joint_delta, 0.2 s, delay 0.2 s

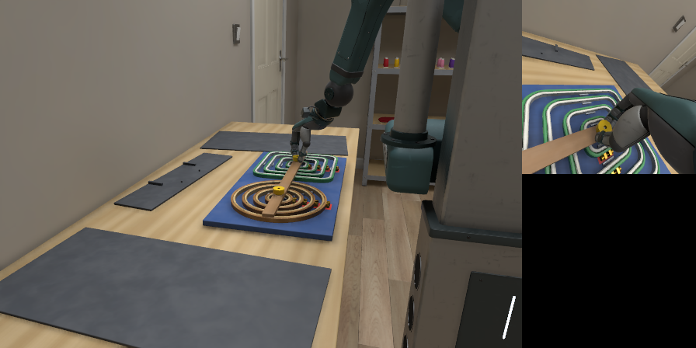R joints -52 39 120 -18 17, 365 431 51, -11 15 -98, 78 62 1, 18, tips 16 29 124, 16 63 125, 5 60 124. Torso joints 649. Base. Camera -752 249 400, 91 24 -34, 25 -97 0

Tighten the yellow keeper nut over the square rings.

R504505506485548484t509535484i503477491m500492498 B500500500
